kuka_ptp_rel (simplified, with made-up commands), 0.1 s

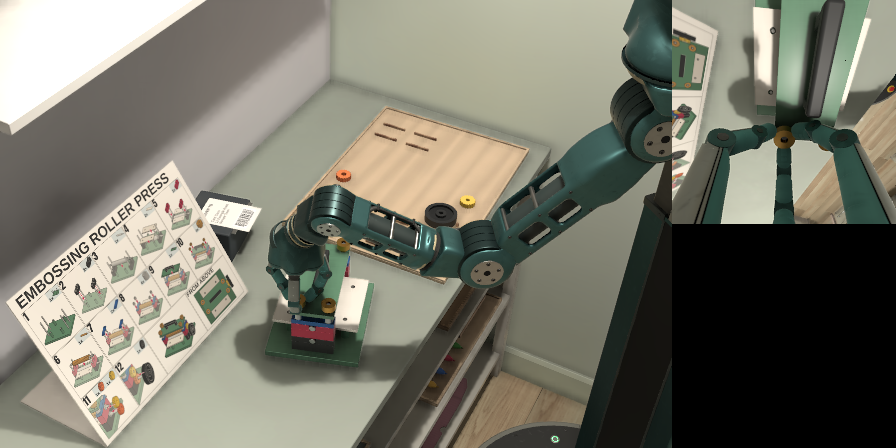R joints 20 34 85 -23 -86 -148, 554 -223 135, 0 0 -100, -53 85 0, 22, tips 0 -19 151, 17 10 151, -17 10 151. Torso joints 695. Base. Camera 963 876 1303, -30 -70 -65, -92 39 1

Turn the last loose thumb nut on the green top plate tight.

PTP_REL {A1 -1.15, A2 1.38, A3 -2.70, A4 -5.66, A5 -3.20, A6 9.02}
GRIP(5.3)
